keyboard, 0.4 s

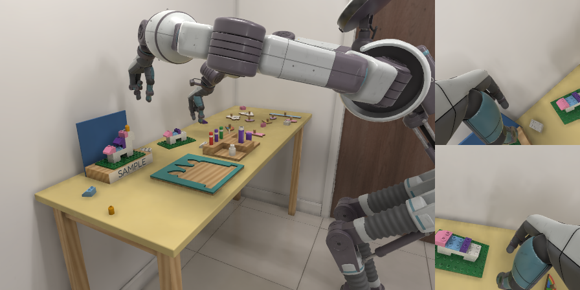R -102 353 1351, -1 100 -1, -51 0 86, 28, tips 22 24 153, 22 92 155, 9 54 91. L -292 206 1129, -1 100 0, 77 0 -64, 26, tips 21 -26 153, 22 -90 155, 9 -54 93. Base. Camera 461, 0 34 94, 100 1 0

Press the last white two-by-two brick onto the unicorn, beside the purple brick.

R> d84 r7 w39 e11
